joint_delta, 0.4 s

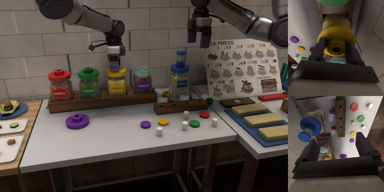R joints -28 -1 -38 137 -19 -114 -53, 160 -61 299, -1 1 -100, -98 17 1, 94. L joints 35 47 -80 104 45 -70 -57, 364 238 177, 0 0 -100, 88 -47 0, 55. Torso joints 652. Base. Camera -581 598 515, 79 -43 -44, -47 -88 0

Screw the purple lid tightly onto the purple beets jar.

L470596550597517484649500 B500500500
